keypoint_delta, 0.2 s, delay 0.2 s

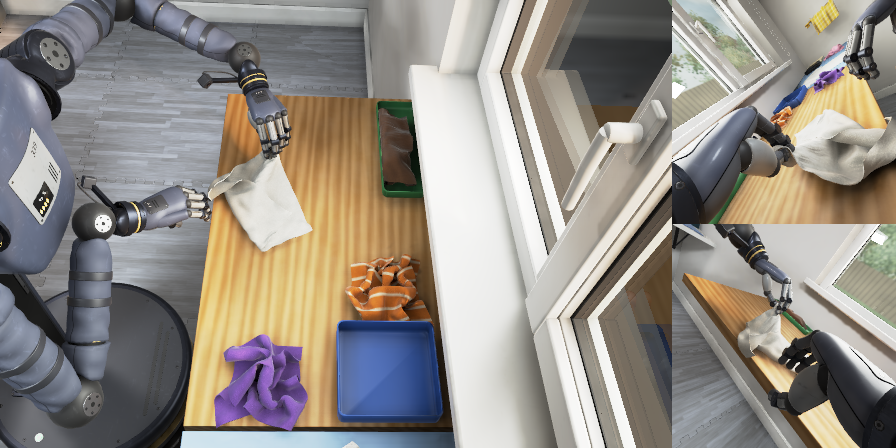R -253 1026 768, 30 90 31, 76 -42 49, 39, tips 15 19 124, 21 73 125, 4 74 125, -13 75 122, -28 77 109. L -96 1006 935, 22 84 -50, -33 54 77, 0, tips 12 -47 121, 22 -51 125, 5 -56 126, -12 -44 120, -28 -49 110. Base. Camera 1846, 4 80 59, 100 -5 0

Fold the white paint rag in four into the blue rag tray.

R522494556475504490494513483t500500500i500501500m500500500l500500500 L500500500500500500500500500t508472483i497519490m500512494r500500500l500500500 B500500500
